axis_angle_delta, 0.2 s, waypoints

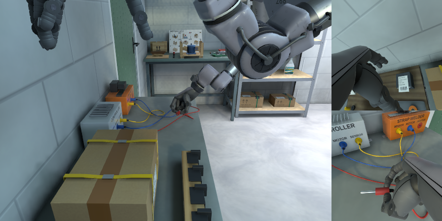R 236 -404 62, 42 39 -82, 44 -88 -20, 1, tips 13 34 108, 22 56 109, 5 44 63, -12 42 56, -27 39 51. L 603 156 474, 0 0 -100, -100 0 0, 96, tips 15 12 123, 26 -105 124, 5 -106 125, -16 -106 122, -40 -102 103. Base. Camera 640 465 498, -34 -85 -40, -93 38 -2

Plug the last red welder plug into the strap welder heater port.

right position: 0.0 -5.0 0.0; rotation: 0.08 0.12 -0.99 9.5; gripper: 0.0; thumb: 0.6 1.9 -1.1; index: -0.1 -1.7 -1.2; middle: 0.0 0.0 0.0; ring: 0.0 0.1 0.0; little: 0.0 0.0 0.0
left position: 0.0 0.0 0.0
